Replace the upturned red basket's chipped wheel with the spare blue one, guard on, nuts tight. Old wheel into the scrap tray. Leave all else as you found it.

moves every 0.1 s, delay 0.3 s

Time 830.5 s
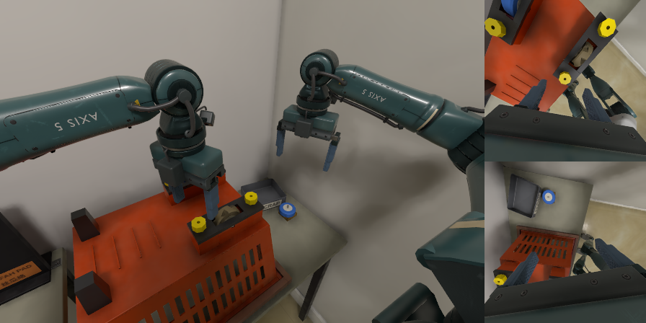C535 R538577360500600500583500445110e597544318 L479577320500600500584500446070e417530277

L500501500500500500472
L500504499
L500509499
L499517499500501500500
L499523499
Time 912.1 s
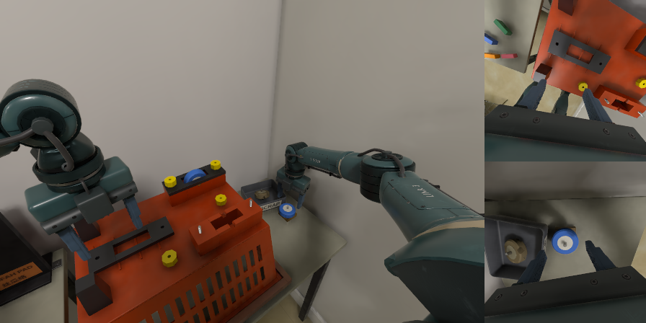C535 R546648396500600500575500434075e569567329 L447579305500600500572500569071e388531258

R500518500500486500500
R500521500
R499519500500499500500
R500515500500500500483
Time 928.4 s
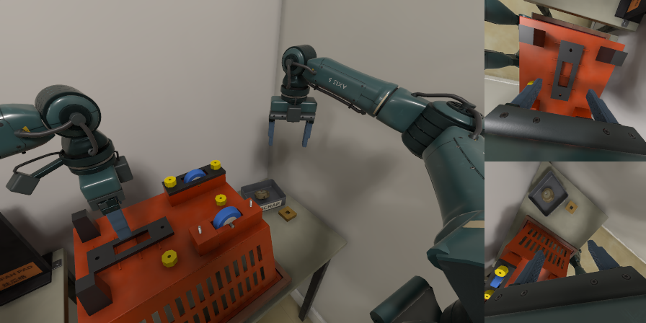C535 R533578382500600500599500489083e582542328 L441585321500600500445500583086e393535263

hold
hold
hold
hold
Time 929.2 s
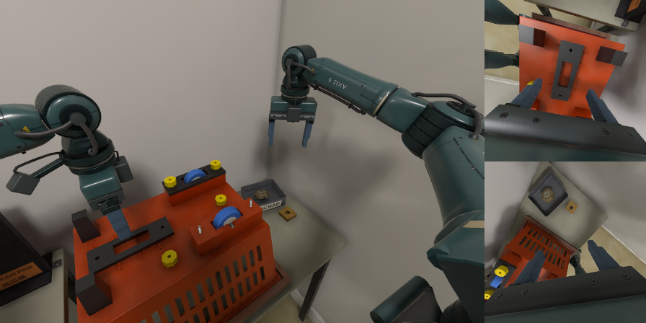C535 R533578382500600500599500489083e582542328 L441585321500600500445500583086e393535263

hold
hold
hold
hold
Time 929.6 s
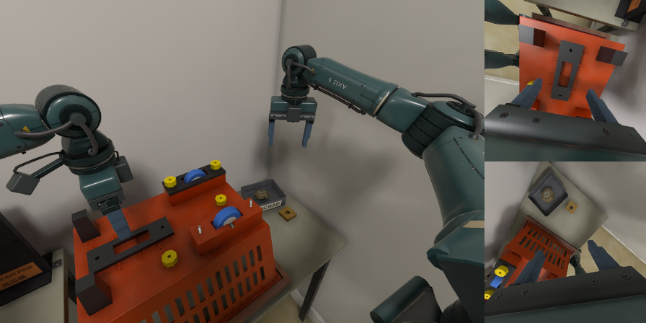C535 R533578382500600500599500489083e582542328 L441585321500600500445500583086e393535263

L500506500500500500483
L500515500
L500527500
L501534500
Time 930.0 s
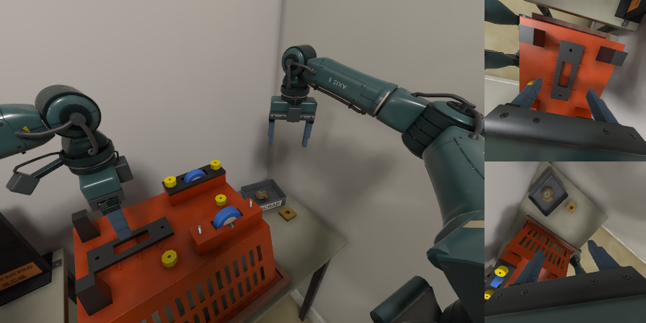C535 R533578382500600500599500489083e582542328 L441585321500600500445500583086e393535263

L501533500
L500527500
L500520500
L500516499
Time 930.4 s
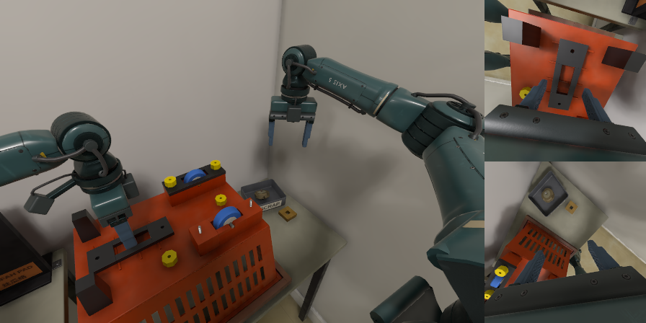C535 R533578382500600500599500489083e582542328 L442596321500600500445500583069e393539263

L500508500
L500503500
hold
L500500500500499500483
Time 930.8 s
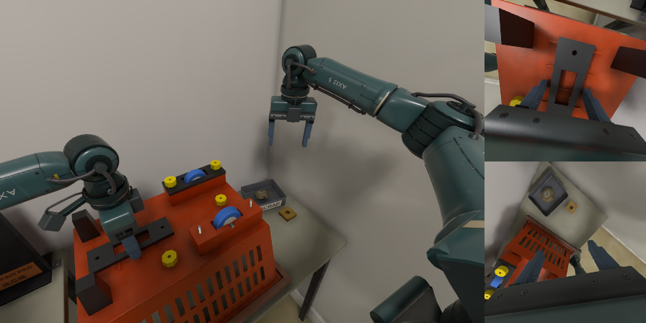C535 R533578382500600500599500489083e582542328 L442604320500600500445500584069e392544263

hold
hold
hold
hold
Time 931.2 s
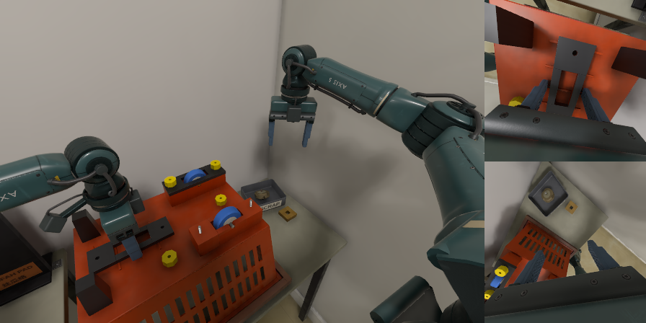C535 R533578382500600500599500489083e582542328 L442604321500600500444500583061e392545263

hold
L500493500
L500485500
L500471500
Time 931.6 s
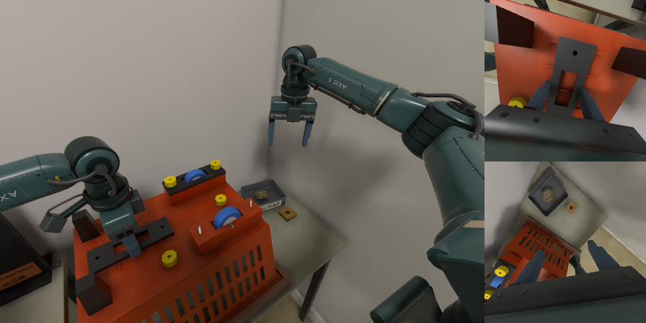C535 R533578382500600500599500489083e582542328 L442604321500600500444500583055e392545263

L502460500
L511456502
L524461504500501500500
L538476507
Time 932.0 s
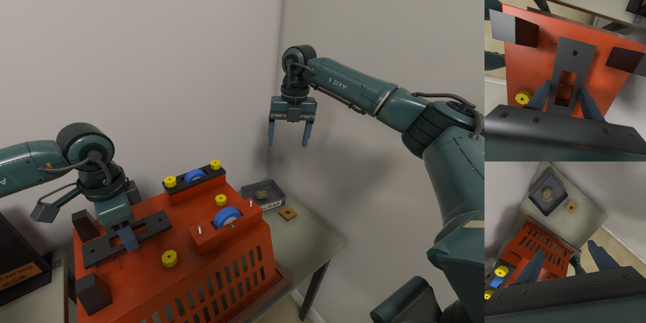C535 R533578382500600500599500489083e582542328 L442598320500600500444500583055e392542263

L549491509
L554500511
L556501511
L556500511
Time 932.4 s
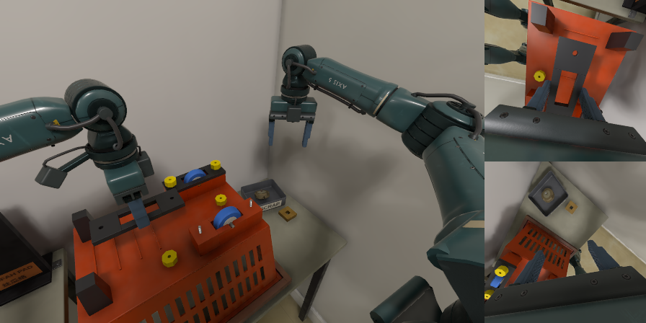C535 R533578382500600500599500489083e582542328 L451583322500600500445500583055e398534268

L555500511
L552500510500501499500
L545502509
L530506506
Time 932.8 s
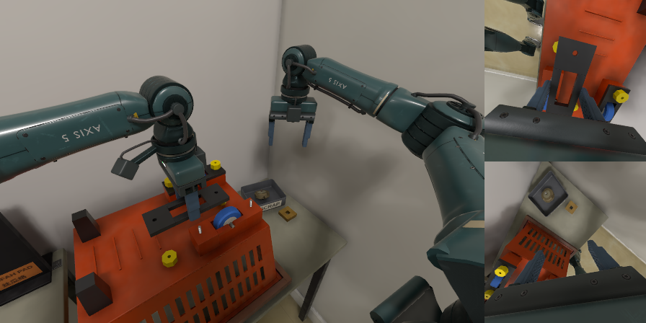C535 R533578382500600500599500489083e582542328 L476583326499600500445500583055e416533277

L514510503
L503508501
hold
hold
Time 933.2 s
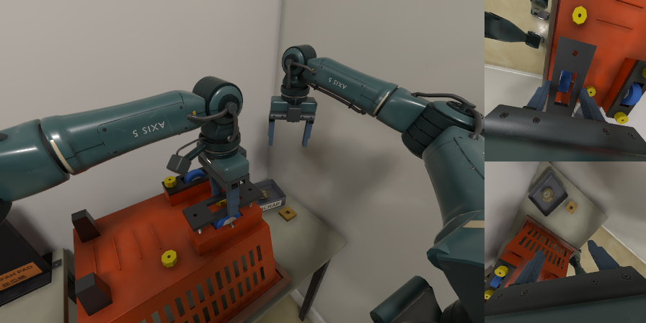C535 R533578382500600500599500489083e582542328 L492585329500600500446500584055e432534282

hold
hold
hold
hold
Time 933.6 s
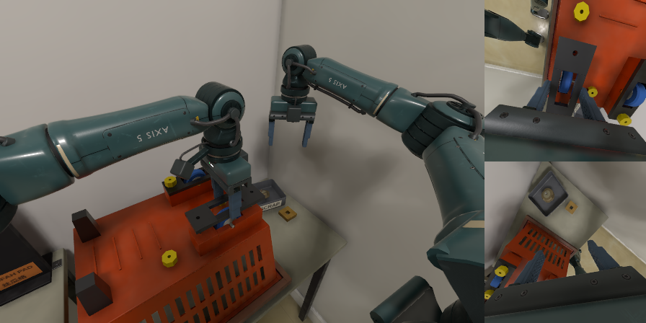C535 R533578382500600500599500489083e582542328 L493586329500600500446500584055e433535283

hold
hold
hold
hold
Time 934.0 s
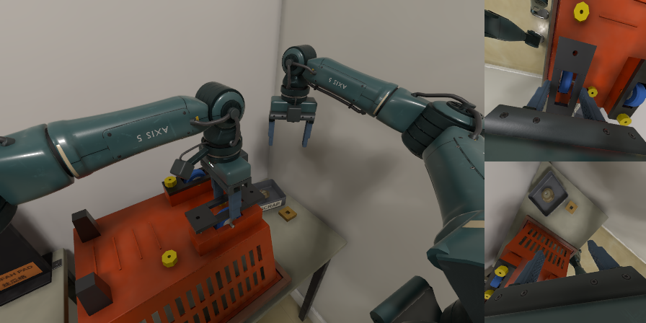C535 R533578382500600500599500489083e582542328 L493586329500600500446500584055e433535283

hold
hold
L500502500
L500504500
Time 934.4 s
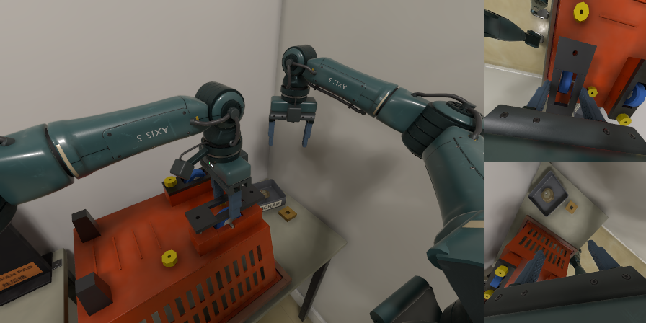C535 R533578382500600500599500489083e582542328 L493586329500600500446500584055e433535283

L500506500500499501500
L500506500
L500506499
L500505499
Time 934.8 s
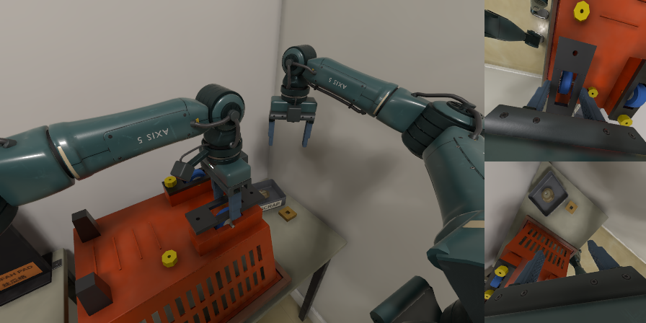C535 R533578382500600500599500489083e582542328 L493587329500600500446500584055e433535283

L499505500
L500506500
L500506500
L500506500
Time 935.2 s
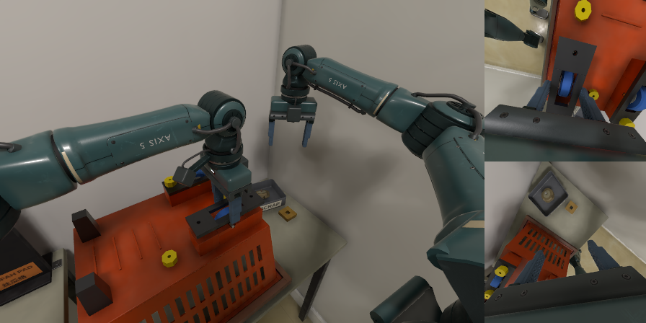C535 R533578382500600500599500489083e582542328 L492590329499600500445500583055e433536283

L500505500
L500505500
L500505500
L500506500
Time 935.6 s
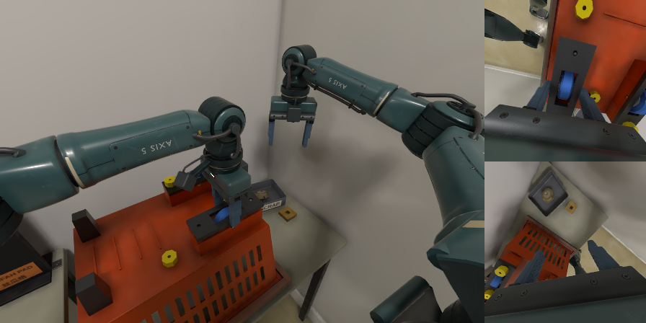C535 R533578382500600500599500489083e582542328 L492592329500600500445500583055e433538283

L500506500
L500505500
L500505500
L500504500
